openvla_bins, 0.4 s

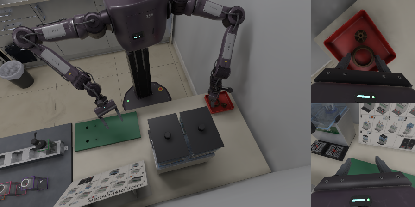R -226 107 945, 43 86 28, -83 50 -24, 74. L 409 -16 1180, 26 57 78, -51 77 -39, 73. Base. Camera 1068, -2 -47 -88

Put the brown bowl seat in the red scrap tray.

128 128 128 128 128 128 172 120 116 108 127 132 130 169 128 128 128
